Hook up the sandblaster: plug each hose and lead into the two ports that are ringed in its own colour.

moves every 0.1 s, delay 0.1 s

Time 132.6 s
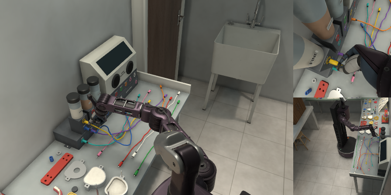C538 R431716473431569479535558573002t512530605i513552605m506537563r492533555l482533550e516676438

Rt500499500
Rt500499500i500496501
R500498499t501505498i501497499m500500499
R500496499t501511496i501494497m500500497r500501498l500500498
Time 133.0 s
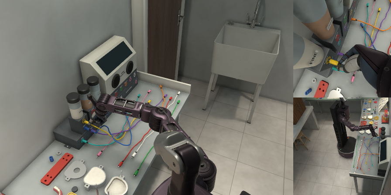C538 R431716473431569479536558573000t512530605i513549606m506537563r492533555l482533550e516676438

R498496499t502515495i502490495r500500497l501500498
R497498499t502515495i502488495m500500497
R495499499t502513496m500500497r500500498l501501498
R493499499r500500498
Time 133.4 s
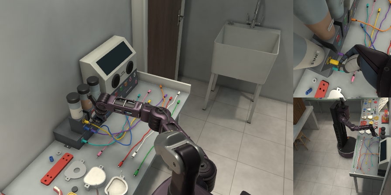C538 R431715473431569479536558573000t512534604i513550605m506537560r492534553l482533548e515676437

R491499498m500500497r500500498l500500498
R490498498r500500498l500500498
R490498498
Rm500500498r500500498l500500498
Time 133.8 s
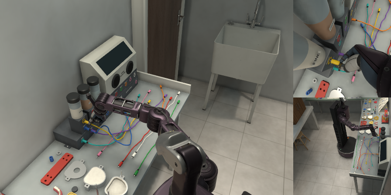C538 R430715473432570479536558573000t510536604i513551606m506537557r492534551l482533546e513676436

hold
R492499499501499501500
R491499498t505513495i503482494m500501498r500501499l500501499
R491497498t506520490i505474489
R490496498t506523489i505471487
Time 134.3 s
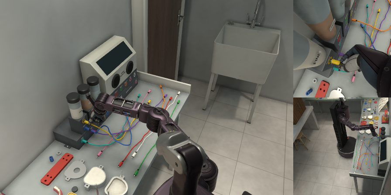C538 R430715473432570479537557573000t509537603i513552606m506537554r492534549l482534544e513676436

R488496498t506522488i506470486r500501499l500501499
R486497497t506522489
R484497497
R483497497r499501499
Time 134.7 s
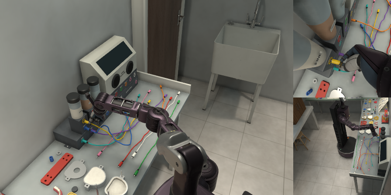C538 R430715473432571479537557573000t509540602i512554606m506538553r492535548l482535543e512676436

R483498498
hold
hold
hold
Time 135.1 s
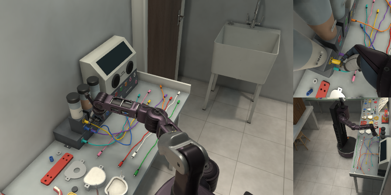C538 R430715473432571480538557573000t509541602i512555607m506538553r491536547l481535543e510675435

R483496496t507521488i507466484
R482495495i507466483
R481495496i507465483
R480495496
